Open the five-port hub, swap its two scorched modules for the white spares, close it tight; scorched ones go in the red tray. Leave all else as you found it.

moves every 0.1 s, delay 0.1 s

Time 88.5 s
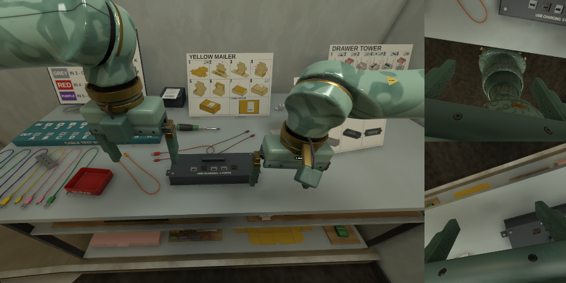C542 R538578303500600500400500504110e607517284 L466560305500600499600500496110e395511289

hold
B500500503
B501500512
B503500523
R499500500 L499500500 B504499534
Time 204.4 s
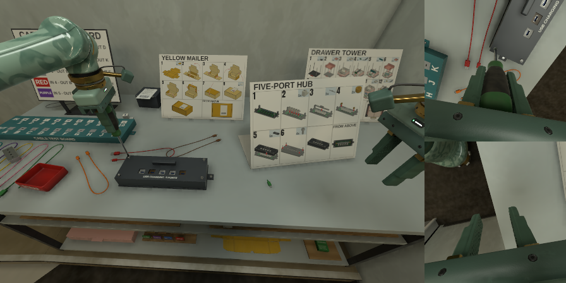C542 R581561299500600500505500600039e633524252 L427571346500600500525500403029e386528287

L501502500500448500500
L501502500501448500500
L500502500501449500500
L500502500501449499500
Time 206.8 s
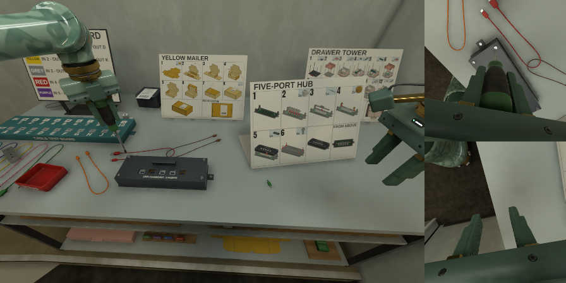C542 R581561299500600500505500600039e633524251 L427565346500600500580500560029e388512284

L499494495499554500500
L500494494499556500500
L500495493500556500500
L500497492500556500500
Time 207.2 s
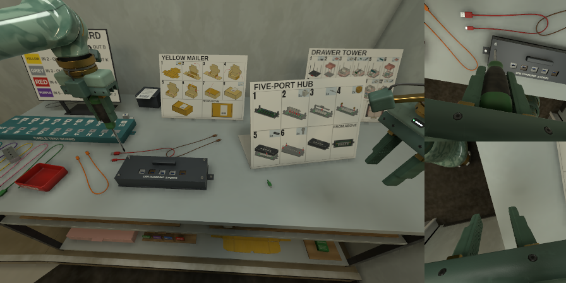C542 R581561299500600500505500600039e633524251 L427562344500600500598500482029e387516284

L500498492499556500500
L499498492499556501500
L500498492500556500500
L500499492499556500500
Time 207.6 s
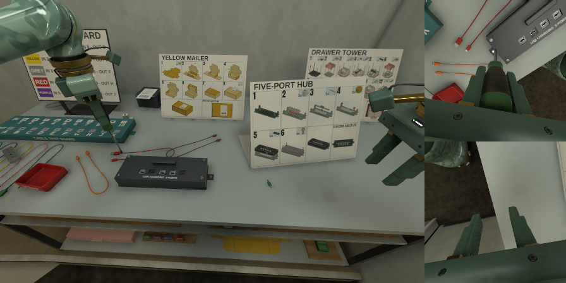C542 R581561299500600500505500600039e633524251 L426561341500600500550500413029e384522284

L500499492499556500500
L500499492500556500500
L500499492500557500500
L500499491499556501500
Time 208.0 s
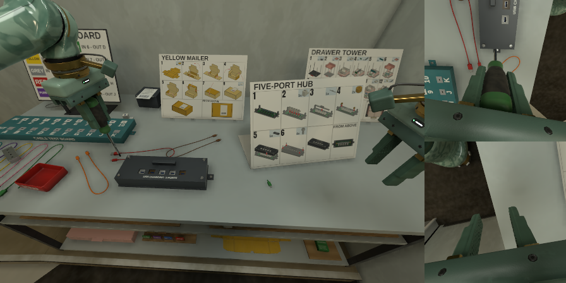C542 R581561299500600500505500600039e633524251 L426561338500600500466500406029e383527283

L500500492499556501500e496504496
L500500492499557500500e495499494
L499499491500556499500e494500493
L500500491500556500500e495503495
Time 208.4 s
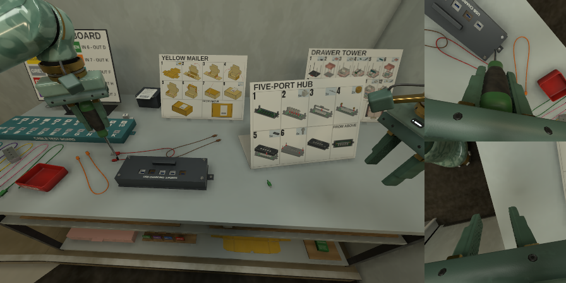C542 R581561299500600500505500600039e633524251 L426561334500600500406500466029e381530282

L500501492499556500500e497502497
L500501493499556500500e497499496
L500501492499556500500e496500495
L500502491500556500500e496504496
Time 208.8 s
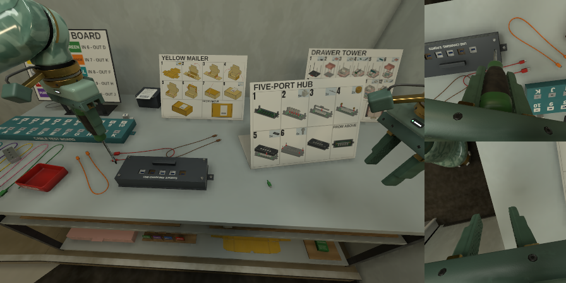C542 R581561299500600500505500600039e633524251 L426562331500600500413500550029e379530280

L500503493500556500500e497509498
L499504495499556500500e499512500
L500505495499556500500
L500506496499552500500
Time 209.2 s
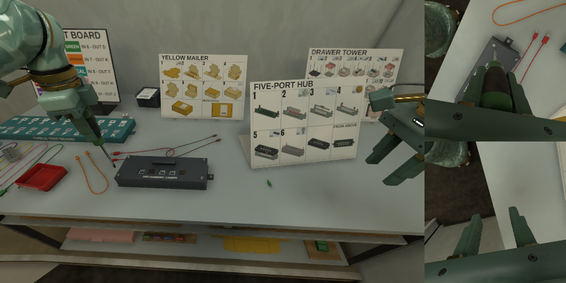C542 R581561299500600500505500600039e633524251 L426564328500600500482500598029e378534279

L500509498499532501500
L500511499
L500507499
L500502499501500500500
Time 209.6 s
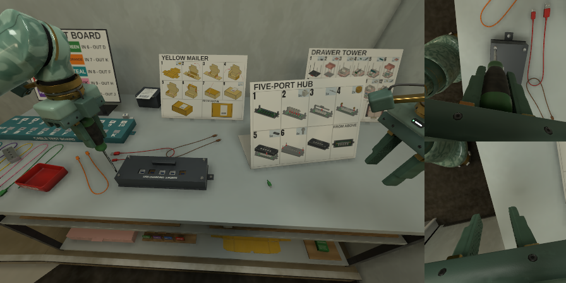C542 R581561299500600500505500600039e633524251 L426568327499600499521501598029e378539279

hold
hold
L500502500
L500504499
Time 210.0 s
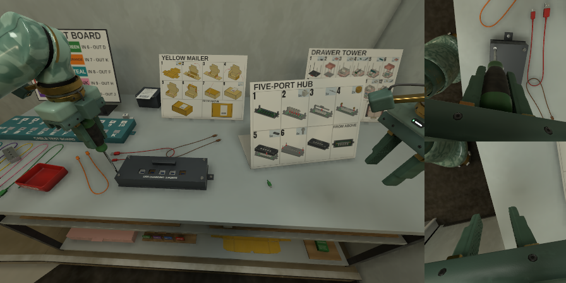C542 R581561299500600500505500600039e633524251 L426568327499600500521500598029e378540279

L500504499
L500503499
L500504499
L500506500500496500500
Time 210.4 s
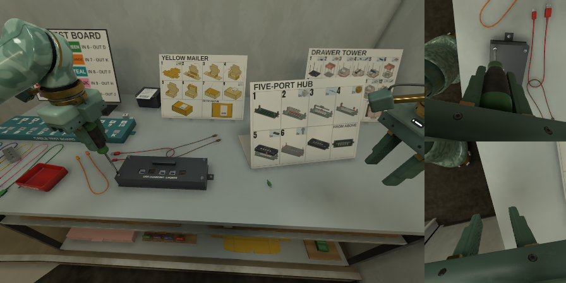C542 R581561299500600500505500600039e633524251 L426570327500600500521500598029e378541279

L500504500500476500500
L500501500501454500500
L500501499501444500500
L500501500500442500500
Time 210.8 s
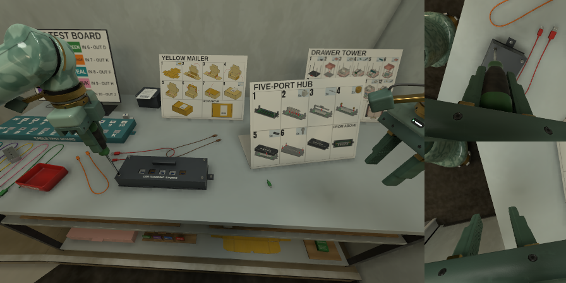C542 R581561299500600500505500600039e633524252 L426572327500600501473499596029e377540279

L500501500500442499500
L500501499500442499500
L500501499500443500500
L500501499500442500500
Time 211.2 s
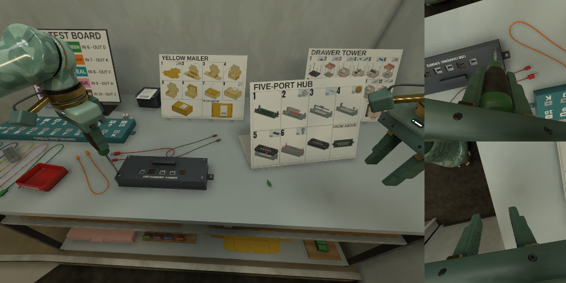C542 R581561299500600500505500600039e633524252 L426572327500600501408499539029e376534277

L500501499500442499500
L500501499500442499500
L501501499500442499500
L501501499500443499500
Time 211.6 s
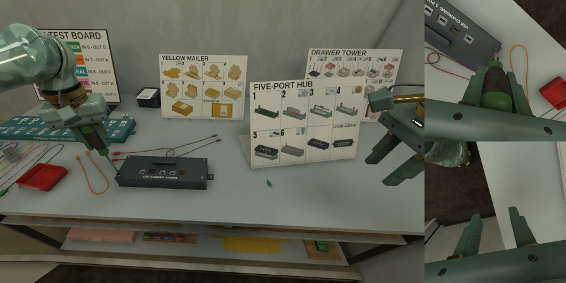C542 R581561299500600500505500600039e633524252 L426571327500600501412500453029e376530276

L501501500500443499500
L501501500500442499500
L501501500500442499500
L501501500500443499500
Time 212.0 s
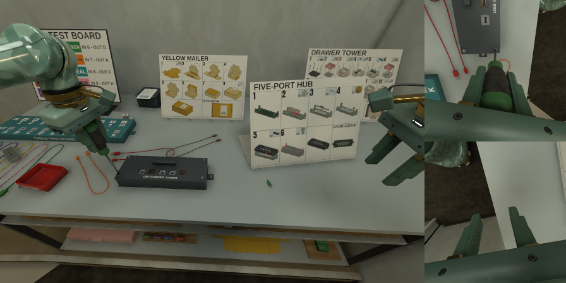C542 R581561299500600500505500600039e633524252 L426571327499600500481500402029e376525275

L501501499501443499500
L501501499501442499500
L501501500501442499500
L501501500500443499500
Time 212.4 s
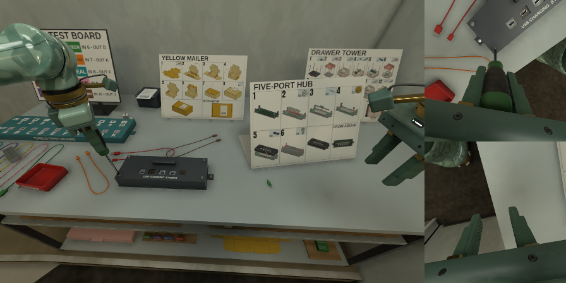C542 R581561299500600500505500600039e633524252 L426571327499600500565501424029e376521274

L500501500500442499500
L500501500501442499500
L500501500501442499500e502486496
L500501500501442499500
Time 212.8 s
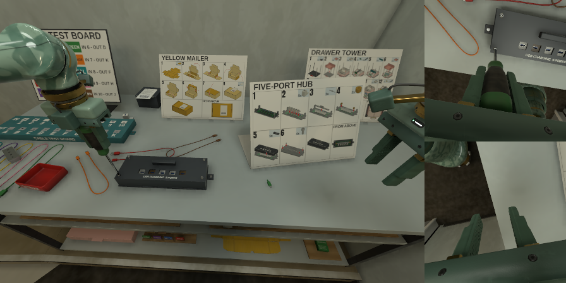C542 R581561299500600500505500600039e633524252 L426571327499600500600501502029e377517274

L501501500501442499500
L501501500500443500500e502493499
L500501500500442500500
L500501499501442499500
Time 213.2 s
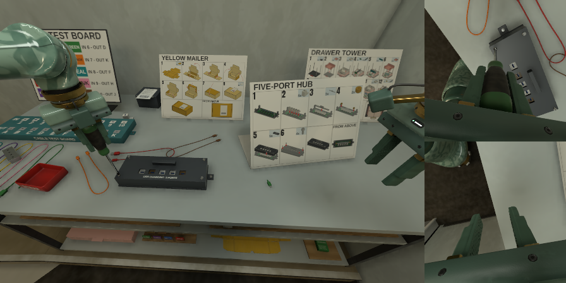C542 R581561299500600500505500600039e633524252 L426571327499600500561501579029e378512272

L500501499501444499500
L501501499500449500500e507484498
L501501499499466500500e508483498
L501501499499487500500
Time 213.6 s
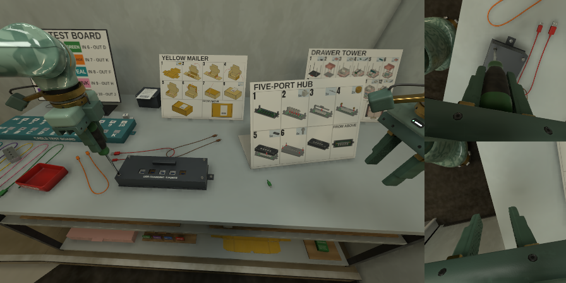C542 R581561299500600500505500600039e633524252 L426571327499600501485499599029e381506271

hold
hold
L499496499
L499492500499504499500
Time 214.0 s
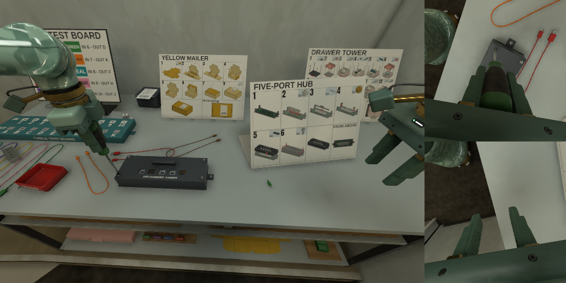C542 R581561299500600500505500600039e633524251 L426571327499600501480499598029e382503271

L500493500500523499500e495510501
L500497500500544500500e492518503
L500500500500553500500
L500500500500554500500
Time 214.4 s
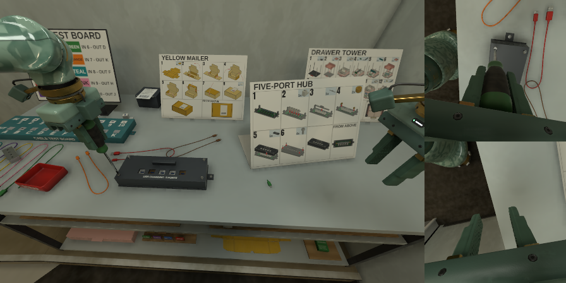C542 R581561299500600500505500600039e633524251 L426569327500600500525500597029e380507271

L500499499500555500500
L500499499500554500500
L500500500499554501500
L500500500499554501500
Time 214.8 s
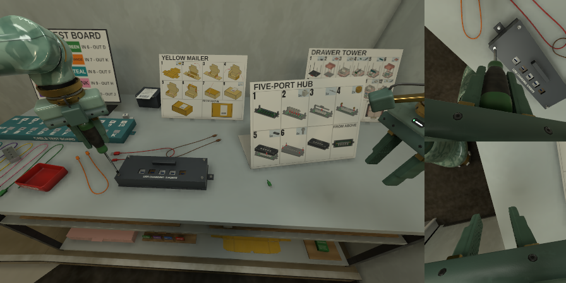C542 R581561299500600500505500600039e633524251 L426569327500600500589500546029e378513272

L501499499500554500500
L500499499500554500500
L500499499500554500500
L500500499499554500500
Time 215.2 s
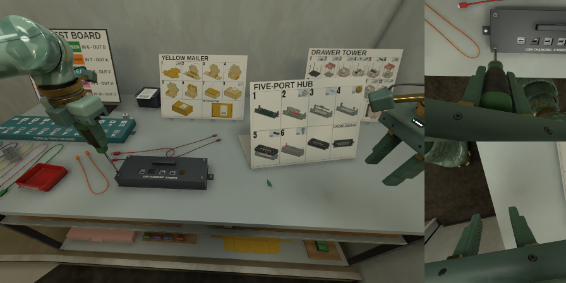C542 R581561299500600500505500600039e633524251 L426569327500600500594500465029e377518274

L500500499499554500500
L500499500500554500500
L500499500500554500500
L500500499500555500500e500504502
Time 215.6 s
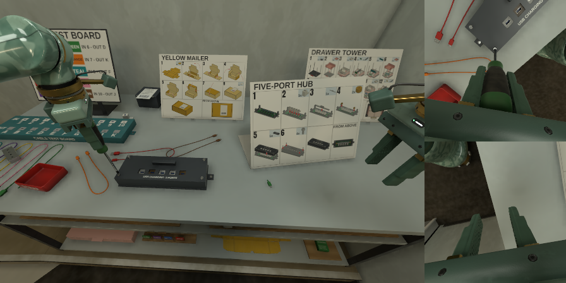C542 R581561299500600500505500600039e633524251 L426569327500600500537500407029e376523274

L500500499500554500500
L500499499500554500500
L500499499500554500500
L500499500500554500500
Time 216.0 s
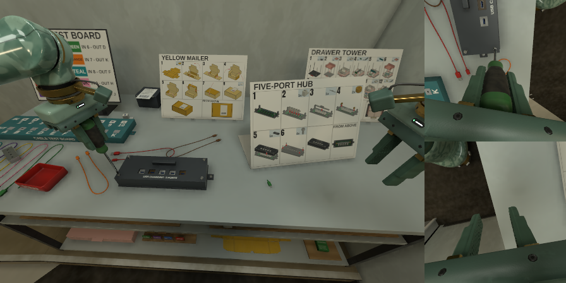C542 R581561299500600500505500600039e633524251 L426569327500600500456500410029e376526275

L500500500500554501500
L500500499500555501500
L500499499499555500500
L500499500499554500500
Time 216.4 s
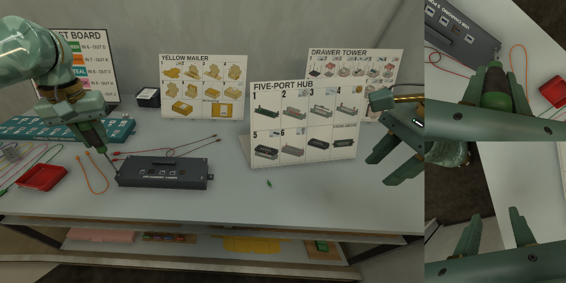C542 R581561299500600500505500600039e633524251 L426569327500600500404500473029e376531276

L500500500500554500500
L500500500500554500500
L500499499499554500500
L500499499499553500500
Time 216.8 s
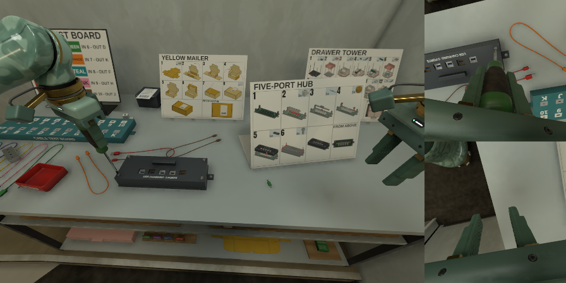C542 R581561299500600500505500600039e633524251 L426569327500600500416500554029e377536277

L500499500500554500500
L500500500500551500500
L500500500500531501500
L500499499500510501500
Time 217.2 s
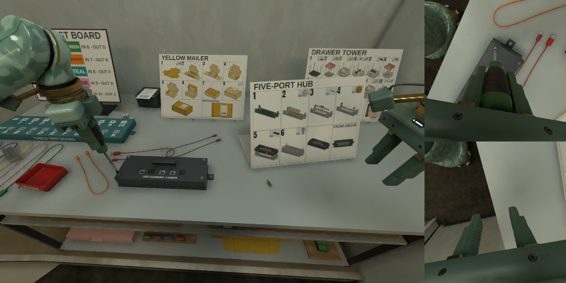C542 R581561299500600500505500600039e633524251 L426569327500600500476500597029e378541279

hold
hold
L500501500
L500503500
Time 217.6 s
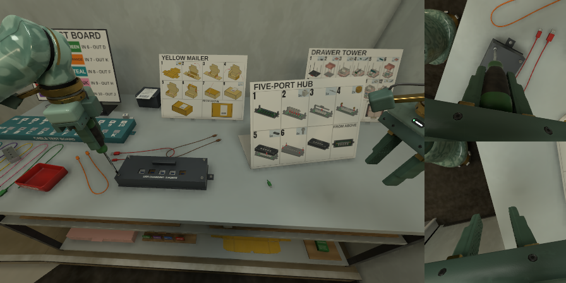C542 R581561299500600500505500600039e633524251 L426569327500600500480500598029e378541279

L500505499
L500507499500496500500
L500504499500476499500
L500502500500453500500
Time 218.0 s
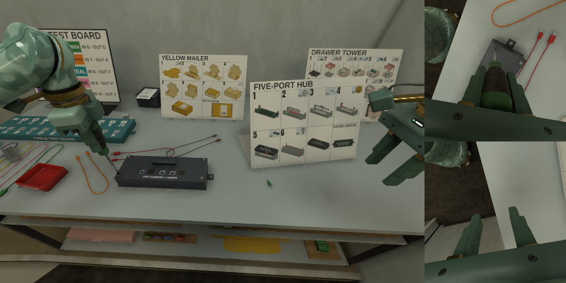C542 R581561299500600500505500600039e633524252 L426571327500600500472500596029e378542279

L500502500500444500500
L500502500500442500500
L499502499500442500500
L499502499500442500500
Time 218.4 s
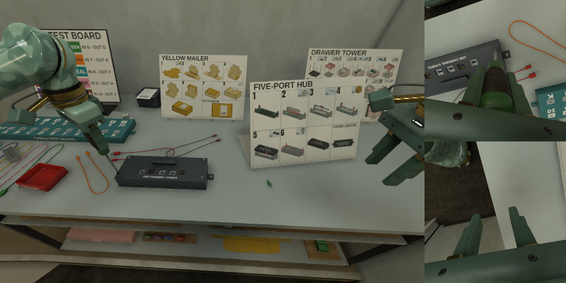C542 R581561299500600500505500600039e633524252 L426571327500600500409500542029e377537278

L500502499500442500500
L500502499500442500500
L500502499500442500500
L500502500500442499500
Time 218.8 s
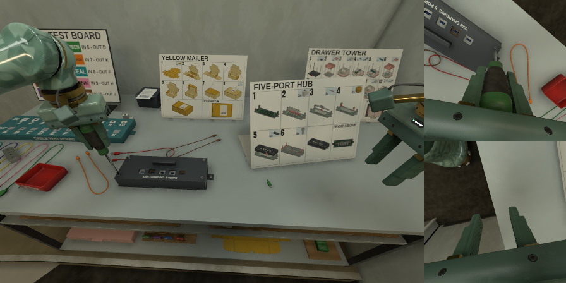C542 R581561299500600500505500600039e633524252 L426571327500600501410500457029e376532276

L500502500500441499500
L500502499500441499500
L501502500500442499500
L501502500500442499500
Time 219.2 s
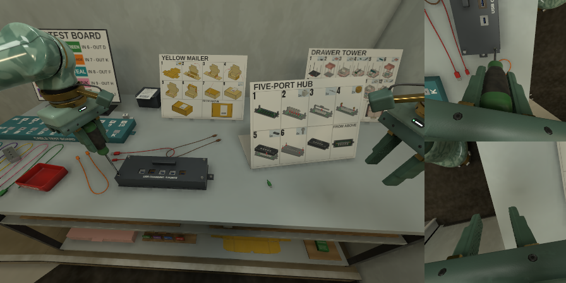C542 R581561299500600500505500600039e633524252 L426571327500600501477500403029e376527275

L501502500500441499500e500488498
L501502500500441499500
L500502500501442499500
L500502500501442499500
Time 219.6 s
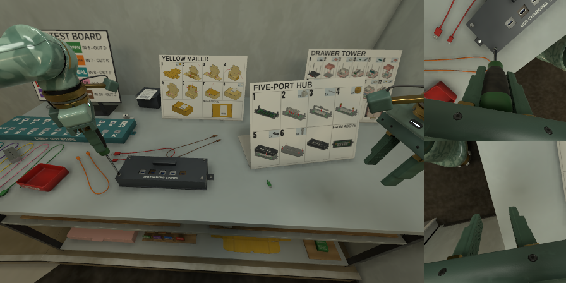C542 R581562299500600500505500600039e633524252 L426572328499600500562500421029e376523275

L500502500500442499500
L500502501500442500500
L500502500501442500500
L500502500501442500500e502486496
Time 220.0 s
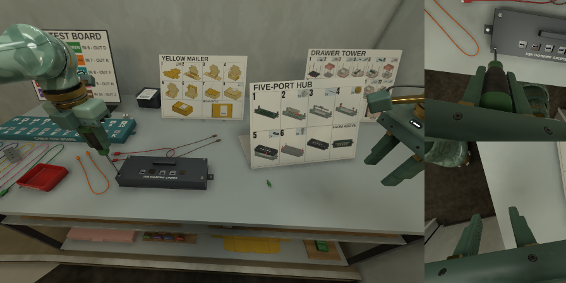C542 R581561299500600500505500600039e633524252 L426572328499600500600501499029e377519274

L500502500501442499500
L500502500500442500500
L500502500500441500500
L499502500501441500500
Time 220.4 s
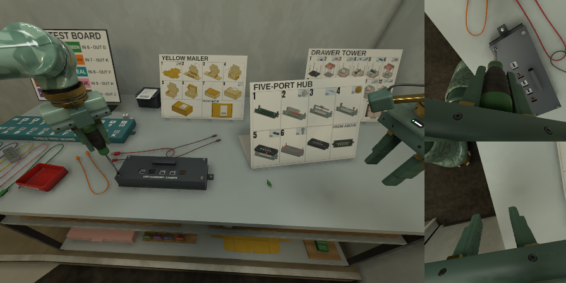C542 R581561299500600500505500600039e633524252 L426571328499600500564501577029e378512273

L499502500501442500500
L499501500500446500500
L500497500500466500500
L500492499500492500500
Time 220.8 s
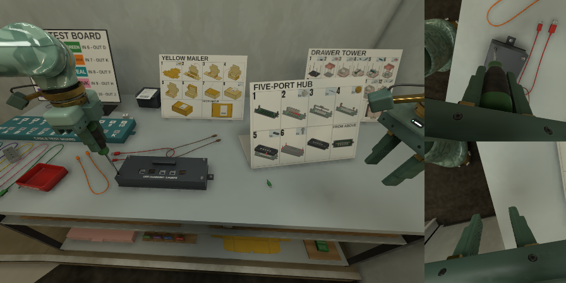C542 R581561299500600500505500600039e633524252 L426571328500600500488500599029e380507271

L500492499500522500500
L500496499500544500500
L500500500500552500500
L500500500500553500500
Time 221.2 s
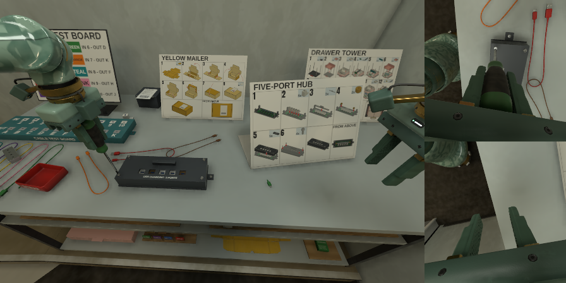C542 R581561299500600500505500600039e633524252 L426569327500600500529500596029e379508271

L500499499500554500500
L500499499500554500500
L500500500499554500500
L500500500499554500500
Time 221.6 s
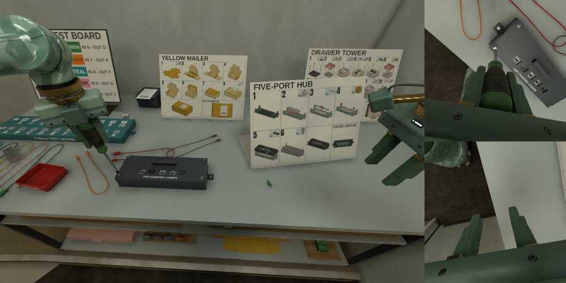C542 R581561299500600500505500600039e633524252 L426569327500600500590500543029e378514272

L500500500500554500500
L500499499500554500500
L500499499500554500500
L500500499500554500500
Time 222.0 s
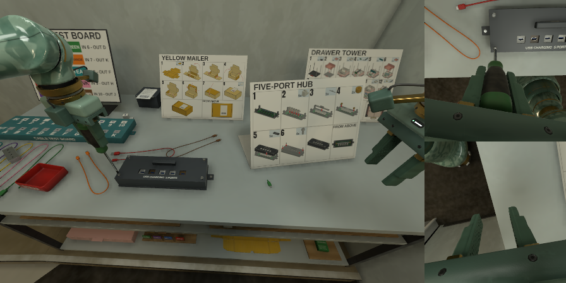C542 R581561299500600500505500600039e633524251 L426569327500600500592500461029e377519274

L500500499500554501500
L500499500500554501500
L500499500499554500500
L500500499499554500500e500507502
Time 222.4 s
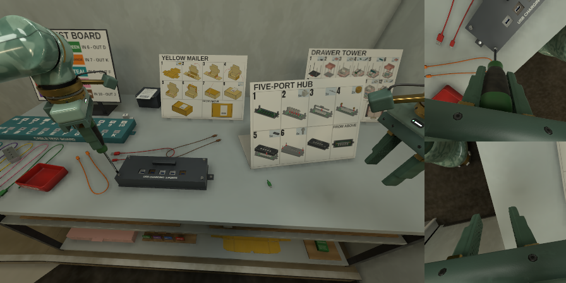C542 R581561299500600500505500600039e633524251 L426569327500600500533500406029e376523275

L500500499500554500500
L500499500500555500500
L500499500500555500500
L500500500500554500500
